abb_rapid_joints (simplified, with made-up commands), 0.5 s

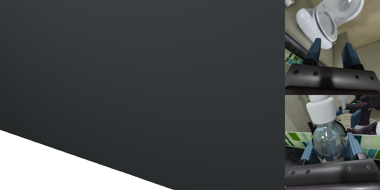R joints 50 79 -46 100 -17 -60 -77, 748 -507 112, 89 -45 0, -45 -89 1, 61. L joints 124 31 -73 83 -70 97 -94, 583 -102 276, 0 0 -100, -9 100 0, 50. Torso joints 188. Camera 1535 -676 911, -80 24 -55, 32 95 -5
T_ROB_R: MoveAbsJ [49.7,79.2,-45.8,100.2,-16.8,-59.6,-76.6], v10, fine, tool0;
T_ROB_R: g_MoveTo 60.6;
T_ROB_L: MoveAbsJ [123.7,31.2,-73.0,82.9,-70.1,96.5,-94.3], v10, fine, tool0;
T_ROB_L: g_MoveTo 49.8;
Set_torso [187.6];

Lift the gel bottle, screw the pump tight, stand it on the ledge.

T_ROB_R: MoveAbsJ [49.0,79.4,-45.8,100.7,-17.2,-59.8,-76.1], v10, fine, tool0;
T_ROB_R: g_MoveTo 54.9;
